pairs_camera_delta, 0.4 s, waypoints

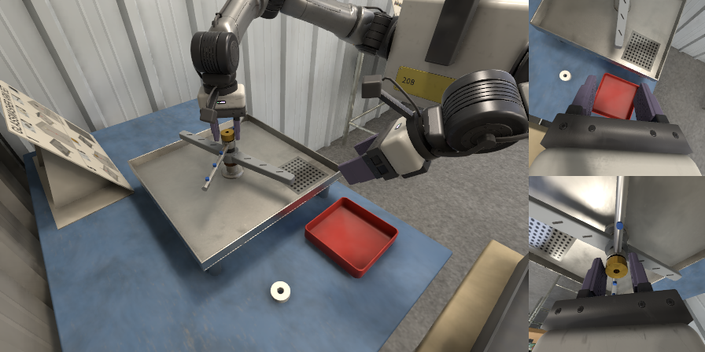R -87 -101 612, 3 76 65, -100 7 -3, 37. L 159 -24 446, -55 29 78, 58 -54 61, 60. Camera 506, -3 -76 -64

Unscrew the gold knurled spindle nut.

R: position x=+0 y=+0 z=+0 rotation rx=-0.1 ry=-0.1 rz=+0.0 grip=-22
